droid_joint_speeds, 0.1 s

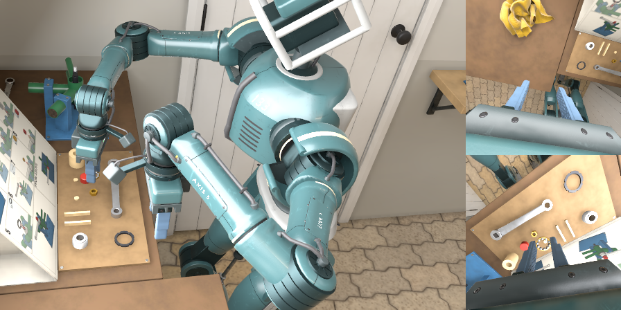R joints 81 22 -83 95 -98 94 -90, 453 -49 102, 0 0 -100, 31 95 0, 28. L joints 111 66 -81 117 112 -110 57, 355 280 294, 0 0 -100, 1 -100 0, 56. Torso joints 419. Base. Camera 496 950 1040, -27 -72 -64, -96 22 16

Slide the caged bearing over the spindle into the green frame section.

[0.15, 0.66, 0.17, 0.26, 0.22, 0.16, -0.62, 0.77, 0.00, 0.00, 0.00, 0.00, 0.00, 0.00, 0.00, 0.50, 0.000, 0.000, 0.000, 0.00]
